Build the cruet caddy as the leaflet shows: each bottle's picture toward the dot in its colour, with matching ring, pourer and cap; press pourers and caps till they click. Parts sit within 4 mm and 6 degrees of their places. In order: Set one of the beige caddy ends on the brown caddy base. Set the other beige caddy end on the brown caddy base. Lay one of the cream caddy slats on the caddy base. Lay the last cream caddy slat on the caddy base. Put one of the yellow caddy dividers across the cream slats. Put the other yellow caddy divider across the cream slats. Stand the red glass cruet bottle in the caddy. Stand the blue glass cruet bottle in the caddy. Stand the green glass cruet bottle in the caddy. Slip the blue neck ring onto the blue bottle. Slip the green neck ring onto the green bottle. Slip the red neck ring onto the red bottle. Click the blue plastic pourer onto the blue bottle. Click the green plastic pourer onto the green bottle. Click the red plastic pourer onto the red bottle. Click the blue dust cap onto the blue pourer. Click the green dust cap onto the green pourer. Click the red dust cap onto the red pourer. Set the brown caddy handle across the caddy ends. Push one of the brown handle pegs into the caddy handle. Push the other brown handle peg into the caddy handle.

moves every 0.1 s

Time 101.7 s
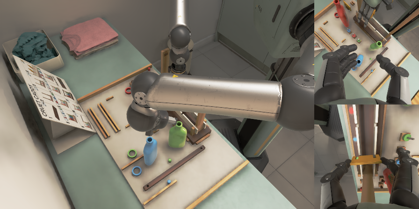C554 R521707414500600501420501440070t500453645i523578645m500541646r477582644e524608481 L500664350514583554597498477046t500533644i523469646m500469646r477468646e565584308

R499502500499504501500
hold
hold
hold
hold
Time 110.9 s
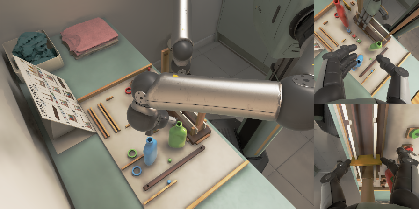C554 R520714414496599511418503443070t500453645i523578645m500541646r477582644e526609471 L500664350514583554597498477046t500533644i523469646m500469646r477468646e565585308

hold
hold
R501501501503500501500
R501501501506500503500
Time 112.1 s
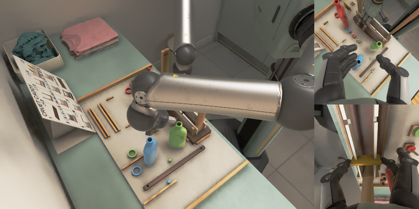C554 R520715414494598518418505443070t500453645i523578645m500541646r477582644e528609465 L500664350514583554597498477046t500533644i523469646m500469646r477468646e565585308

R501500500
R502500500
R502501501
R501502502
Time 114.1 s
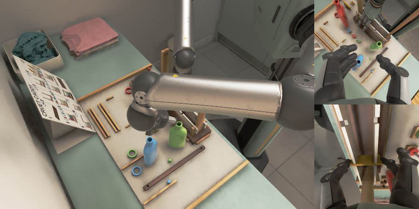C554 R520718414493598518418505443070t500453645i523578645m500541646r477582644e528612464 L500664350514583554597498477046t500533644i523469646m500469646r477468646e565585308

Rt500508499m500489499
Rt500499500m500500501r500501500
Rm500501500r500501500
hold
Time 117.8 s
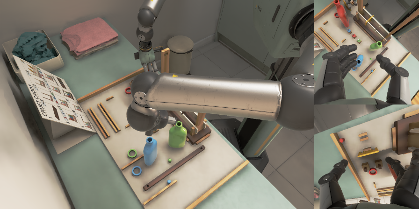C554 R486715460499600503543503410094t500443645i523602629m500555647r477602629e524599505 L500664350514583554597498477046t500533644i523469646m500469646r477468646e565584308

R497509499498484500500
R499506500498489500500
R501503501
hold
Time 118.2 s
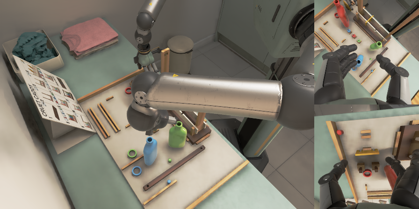C554 R485718459500600501557501418094t500443645i523602629m500555647r477602629e524601504 L500664350514583554597498477046t500533644i523469646m500469646r477468646e565584308

hold
R502503501500500501500t500503500m500496500
R502508501t500504500
R502514501t500504500e501518499
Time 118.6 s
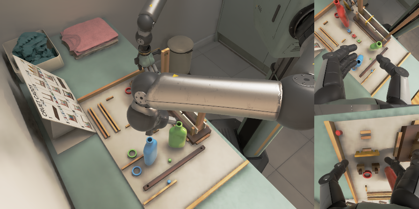C554 R485721459499600501558501418089t500445645i523602629m500552646r477602629e524602504 L500664350514583554597498477046t500533644i523469646m500469646r477468646e565584308

R502519501m500495500e501525500
R502520502500500501500t500508500i500497503m500486500r500496503
R501516501t500501500i500501500m500498500r500501500
R502511501t500503500m500499500
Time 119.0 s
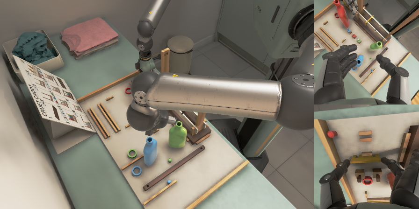C554 R485729459499600501558502418077t500449645i523602630m500544647r477601630e524610504 L500664350514583554597498477046t500533644i523469646m500469646r477468646e565585308

R502506501t500504500m500498500
Rt500508500m500495500
Rt500509500m500495500
Rt500501500
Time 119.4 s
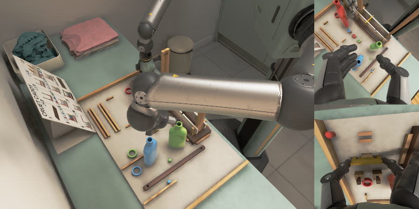C554 R485730459498600501558502418073t500454645i523603629m500544647r477603629e524611504 L500664350514583554597498477046t500533644i523469646m500469646r477468646e565585308

Rt500506500i500497502m500485499r500496503
Rt500513499i500494505m500475496r500494505
R501498501t500517498i500494505m500471494r500494505
R501495501t500518498i500494505m500473494r500494505
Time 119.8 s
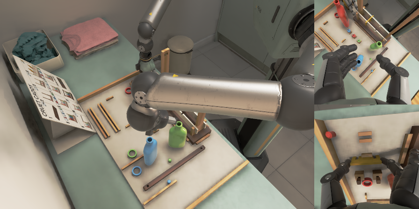C554 R485730460498600501558502418070t500453645i523598633m500541646r477598633e524611504 L500664350514583554597498477046t500533644i523469646m500469646r477468646e565585308

R501490501t500520498i500494505m500472494r500494505
R501485501i500493505r500493505
R501482501i500493504r500493504
R501484501i500493504r500493504
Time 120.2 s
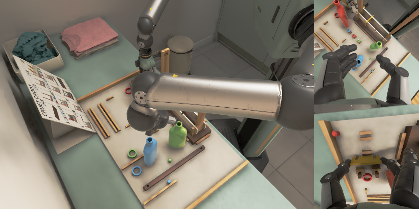C554 R485724459498600501558502418070t500453645i523590639m500541646r477590639e524607505 L500664350514583554597498477046t500533644i523469646m500469646r477468646e565585308

R501488501i500493504r500493504
R502494501i500493504r500493504
R501497501i500493504r500493504
hold
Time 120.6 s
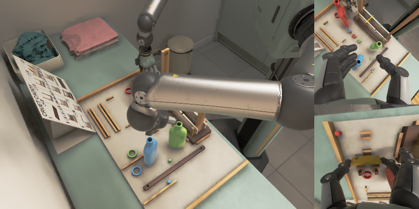C554 R485721460498600501558502418070t500453645i523581644m500541646r477581644e524605506 L500664350514583554597498477046t500533644i523469646m500469646r477468646e565585308

hold
R501493501
R503486501
R509480501500498500500
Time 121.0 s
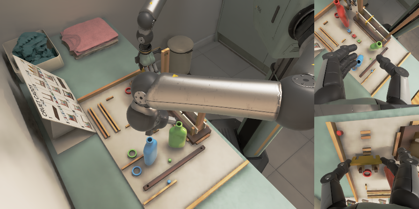C554 R486717459498600501558502418070t500453645i523580645m500541646r477579645e524603507 L500664350514583554597498477046t500533644i523469646m500469646r477468646e565585308

R519477502500494500500
R530475504500490500500
R541477505500487499500e506477519
R549481506500484499500
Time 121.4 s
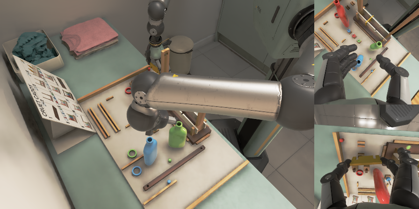C554 R500708461498600501570502429070t500453645i523579645m500541646r477579645e527595515 L500664350514583554597498477046t500533644i523469646m500469646r477468646e565585308

R555484505500482499500
R555485502501481499500
R552485496501480499500
R544484485500480499500e498487488
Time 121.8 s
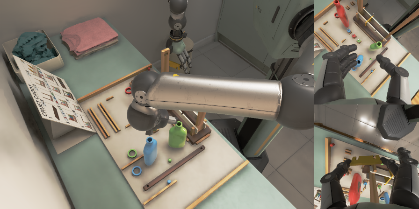C554 R523701460499600501588502453070t500453645i523579645m500541646r477579645e529589520 L500664351514583554597498477046t500533644i523469646m500469646r477468646e565585308

R538484474500479499500
R532483462500478499500
R526483455501478499500
R521484450501477500500
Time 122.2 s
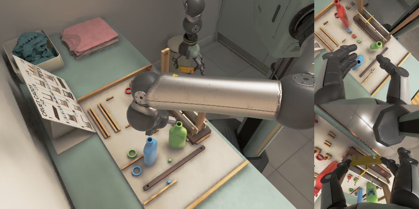C554 R535694442499600501599501485070t500453645i523579645m500541646r477579645e526583505 L500664350514583554597498477046t500533644i523469646m500469646r477468646e564584308

R516489450500476500500e498493448
R510497449499475499500e501497448
R504504448499474499500e503502448
R497510449500474499500
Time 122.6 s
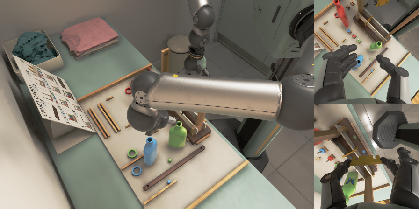C554 R538694419500600501597500523070t500453645i523579645m500541646r477579645e526582482 L500664350514583554597498477046t500533644i523469646m500469646r477468646e565585308

R493515450500474500500
R492519455499476500500
R494520464499481500500
R496518476499487500500
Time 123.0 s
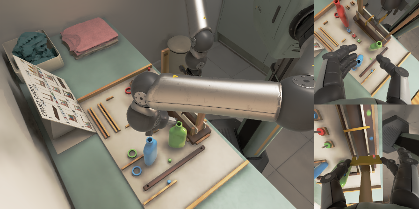C554 R535701402500600502586499551070t500453645i523579645m500541646r477579645e530587462 L500664350514583554597498477046t500533644i523469646m500469646r477468646e564585308

R498516486499492501500
R499512494499496501500
R500507499
R500503502e498508502
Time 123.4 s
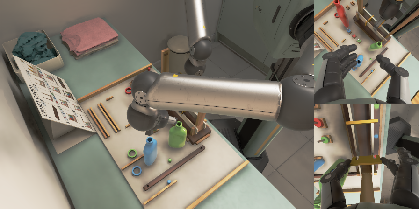C554 R534707397500600501581499558070t500453645i523579645m500541646r477579645e531592457 L500664350514583554597498477046t500533644i523469646m500469646r477468646e565584308

Re498505503
hold
hold
hold
R501501500499501500500
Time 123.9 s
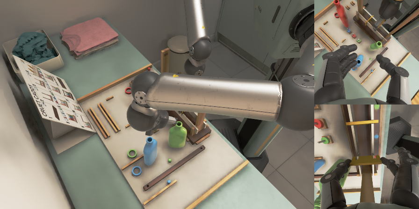C554 R533707398500600501582500558070t500453645i523579645m500541646r477579645e530593458 L500664350514583554597498477046t500533644i523469646m500469646r477468646e565585308

R500503501498501501500
R499503502
R500502501
R501502501
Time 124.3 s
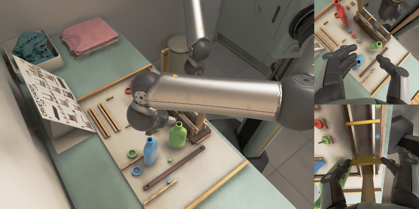C554 R533709397499600499582501557070t500453645i523579645m500541646r477579645e530594459 L500664350514583554597498477046t500533644i523469646m500469646r477468646e565585308

R501502501
R501501501
R501502501
R501503501
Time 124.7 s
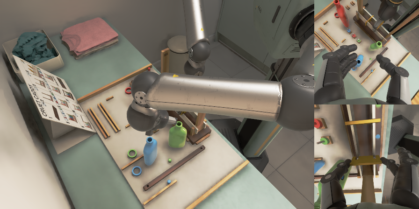C554 R533710397499600499582501557070t500453645i523579645m500541646r477579645e530595459 L500664350514583554597498477046t500533644i523469646m500469646r477468646e565585308

R501504501e498510502
R501504501e499513501
R501505502e499511501
R501504501e499510501
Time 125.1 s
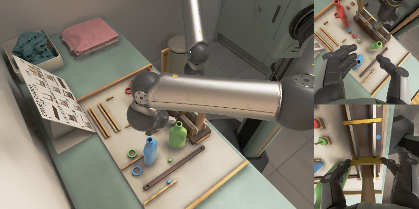C554 R533712397499600499582501557070t500453645i523579645m500541646r477579645e529599459 L500664350514583554597498477046t500533644i523469646m500469646r477468646e564584308

R501504501e499507500
R501503501e500504499
R501502501e500501498
R501501501
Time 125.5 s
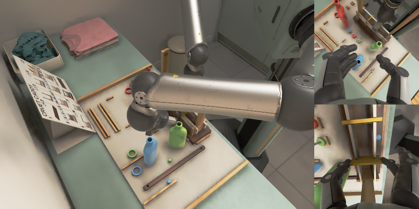C554 R533714397499600499582501557070t500453645i523579645m500541646r477579645e529600459 L500664350514583554597498477046t500533644i523469646m500469646r477468646e565585308

R500501501
R501504502
R501505501
R501499501
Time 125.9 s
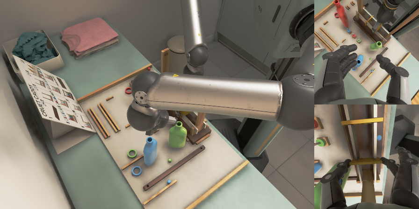C554 R533715397499600499582501557070t500453645i523579645m500541646r477579645e530601459 L500664350514583554597498477046t500533644i523469646m500469646r477468646e564584308

hold
hold
hold
hold
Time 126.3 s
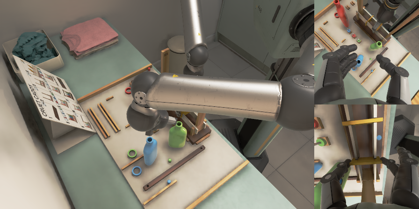C554 R533714397499600499582501557070t500453645i523579645m500541646r477579645e529601459 L500664350514583554597498477046t500533644i523469646m500469646r477468646e564584308

hold
hold
R502499500507500504500e508506483 Le497500502
R503499499514500508500
R504499498512500507500e518507467
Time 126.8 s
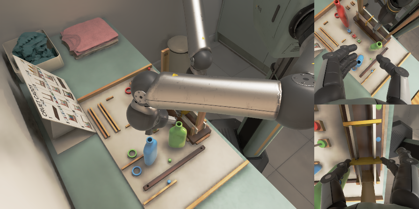C554 R533714398495600506582500557070t500453645i523579645m500541646r477579645e533602452 L500664351514583554597498477046t500533644i523469646m500469646r477468646e565584308

R503499499
hold
R500500503
R501501503
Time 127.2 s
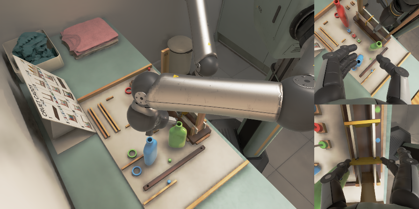C554 R533714397491599514582500557070t500453645i523579645m500541646r477579645e535603448 L500664350514583554597498477046t500533644i523469646m500469646r477468646e564584308

hold
hold
R501501501
hold
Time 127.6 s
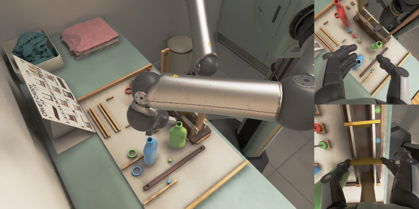C554 R533714397491599514582500557070t500453645i523579645m500541646r477579645e535603448 L500664350514583554597498477046t500533644i523469646m500469646r477468646e564584308

R501501501
R501502500
hold
R501499501500500500500
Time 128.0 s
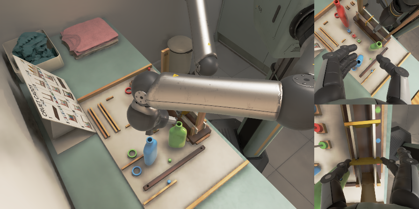C554 R533714397491599514582500557070t500453645i523579645m500541646r477579645e535603448 L500664350514583554597498477046t500533644i523469646m500469646r477468646e564584308

R502499501
hold
hold
hold
R501500501
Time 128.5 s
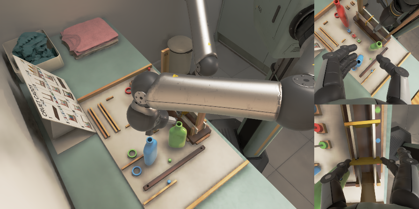C554 R533714397490599514582500557070t500453645i523579645m500541646r477579645e535603448 L500664350514583554597498477046t500533644i523469646m500469646r477468646e564584308

hold
hold
R501501501500500501500
hold
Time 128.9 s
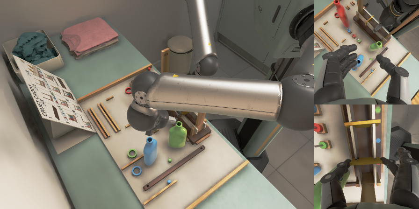C554 R533714397490599514582500557070t500453645i523579645m500541646r477579645e535603448 L500664350514583554597498477046t500533644i523469646m500469646r477468646e564584308

R501500502
hold
R500501502
R500501501
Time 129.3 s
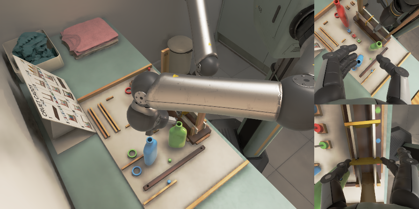C554 R533714397490599514582501557070t500453645i523579645m500541646r477579645e535603448 L500664350514583554597498477046t500533644i523469646m500469646r477468646e564584308

hold
R501502501
R502502501
R501499501
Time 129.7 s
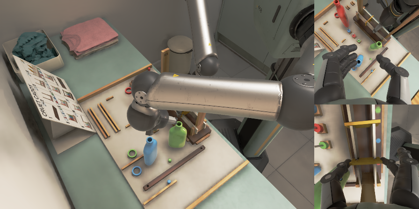C554 R533714397490598514582501557070t500453645i523579645m500541646r477579645e535603448 L500664350514583554597498477046t500533644i523469646m500469646r477468646e564584308

R501500500
hold
hold
hold
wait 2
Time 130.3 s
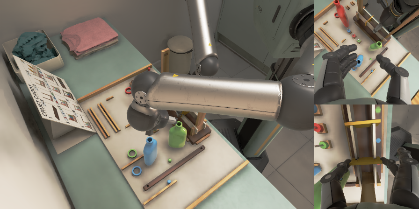C554 R533714397490598514582501557070t500453645i523579645m500541646r477579645e535603448 L500664350514583554597498477046t500533644i523469646m500469646r477468646e564584308

R501502501500501501500
R501502501501501502500
hold
R500502501
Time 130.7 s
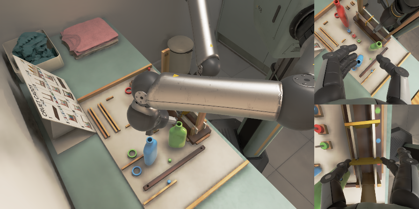C554 R533714397488598515583501556070t500453645i523579645m500541646r477579645e536603447 L500664350514583554597498477046t500533644i523469646m500469646r477468646e564584308

hold
R500502502
hold
R501502501
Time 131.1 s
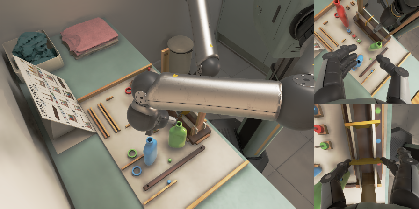C554 R533714397488598515583501556070t500453645i523579645m500541646r477579645e536603447 L500664350514583554597498477046t500533644i523469646m500469646r477468646e564584308

hold
R501503500
hold
R500503501
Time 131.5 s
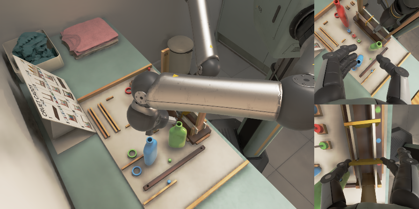C554 R533715397488598515583501556070t500453645i523579645m500541646r477579645e536604446 L500664350514583554597498477046t500533644i523469646m500469646r477468646e564584308

R500502501
R500503501
R500504501
R501499501
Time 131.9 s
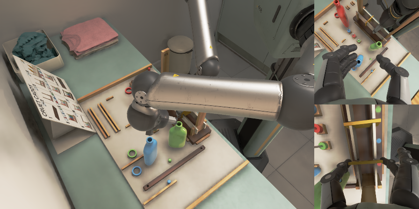C554 R533716397488598515583501556070t500453645i523579645m500541646r477579645e536604446 L500664350514583554597498477046t500533644i523469646m500469646r477468646e564584308

R501497501
hold
hold
hold
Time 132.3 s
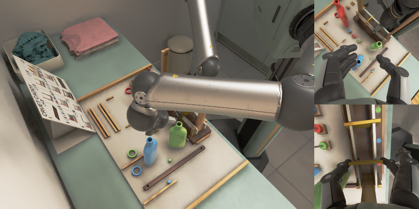C554 R533715397488598515583501556070t500453645i523579645m500541646r477579645e536604447 L500664350514583554597498477046t500533644i523469646m500469646r477468646e564584308

hold
R500499500501501501500e502507499
R500499500505501505500e505533497
R501500502506500505500e506539497
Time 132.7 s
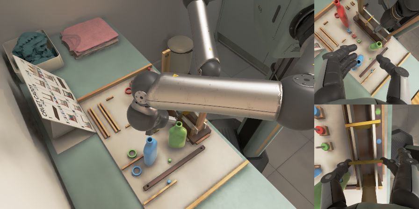C554 R533715397485597519583502556070t500454645i523579645m500541646r477579645e536610446 L500664350514583554597498477046t500533644i523469646m500469646r477468646e564584308

R502500503504500503500
hold
hold
R501500501500500500500
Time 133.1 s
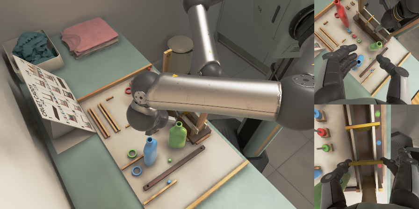C554 R533715397483596521583502556070t500454645i523579645m500541646r477579645e538615445 L500664350514583554597498477046t500533644i523469646m500469646r477468646e564584308

hold
R501501502
hold
hold
R502500502
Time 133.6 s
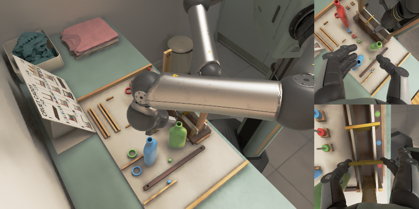C554 R533715397483596521583502556070t500454645i523579645m500541646r477579645e537615446 L500664350514583554597498477046t500533644i523469646m500469646r477468646e564584308

hold
hold
hold
R501500502499499500500
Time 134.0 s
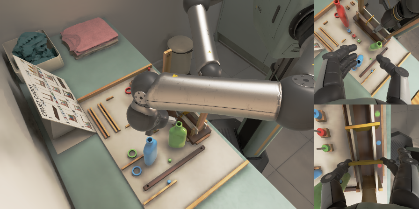C554 R533715397483596521583502556070t500454645i523579645m500541646r477579645e537615446 L500664350514583554597498477046t500533644i523469646m500469646r477468646e565585308

R501500502498498499500e497496504
R501499502498498498500e497493503
R502498501498498498500
R502498501498499499500
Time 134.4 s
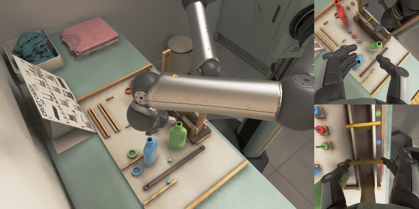C554 R533715397485597518582502558070t500454645i523579645m500541646r477579645e536613447 L500664350514583554597498477046t500533644i523469646m500469646r477468646e565584308

hold
hold
hold
Re501496497
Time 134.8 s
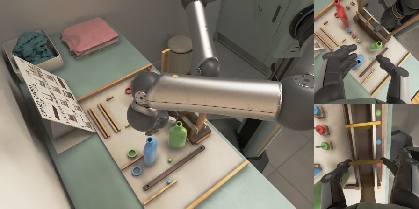C554 R533715397485597518582502558070t500454645i523579645m500541646r477579645e535612448 L500664350514583554597498477046t500533644i523469646m500469646r477468646e564584308

R500500502501501499500
R500500501501501498500e503495493
R500500501e502493496
R500501502e501496497
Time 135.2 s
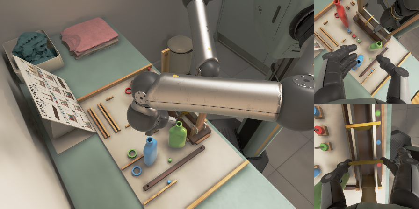C554 R533715397487597519582500557070t500454645i523579645m500541646r477579645e536610447 L500664350514583554597498477046t500533644i523469646m500469646r477468646e564585308

R501502502
R501501501
R501501501
R501501501
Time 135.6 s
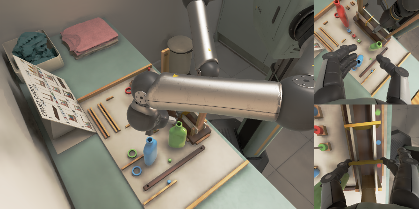C554 R533716397487597519582500557070t500454645i523579645m500541646r477579645e536610446 L500664350514583554597498477046t500533644i523469646m500469646r477468646e565585308

R501501501499500500500
R501502501499500499500
R501502502498500499500
R501502502498500499500
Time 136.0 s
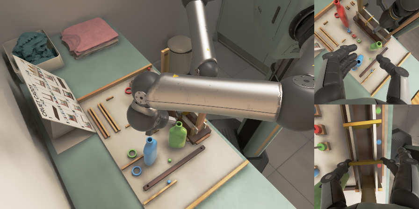C554 R533717397488598517582500557070t500454645i523579645m500541646r477579645e536610448 L500664350514583554597498477046t500533644i523469646m500469646r477468646e564585308

R501502502498500499500
R501503501498500498500
R501504501498500498500
R501504501497500498500
